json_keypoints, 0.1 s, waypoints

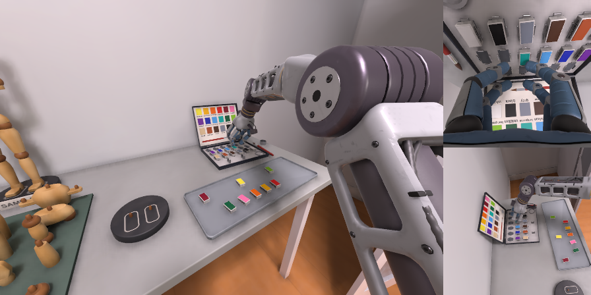R 957 363 50, 27 34 -90, -72 70 5, 25, tips 18 -20 147, 18 21 147, -18 18 146, -18 -18 146. Base. Head 18 24. Camera 300 219 303, 87 29 -40, 31 -95 0
{"arm": {"points": [925.3, 321.5, 157.6, 973.6, 346.8, 48.3, 941.1, 378.5, 50.7], "thumb": [18.1, -20.1, 146.7], "index": [18.4, 21.3, 147.1], "middle": [-18.4, 17.9, 145.9], "ring": [-18.4, -17.6, 145.5]}, "base": [0.0, 0.0, 0.000], "head": [0.318, 0.413]}

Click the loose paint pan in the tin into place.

{"arm": {"points": [932.2, 315.6, 151.8, 978.1, 342.5, 41.9, 945.9, 373.9, 45.5], "thumb": [18.1, -20.2, 146.7], "index": [18.4, 20.3, 147.1], "middle": [-18.4, 19.8, 146.7], "ring": [-18.4, -19.8, 146.3]}, "base": [-0.1, -0.1, 0.000], "head": [0.315, 0.414]}
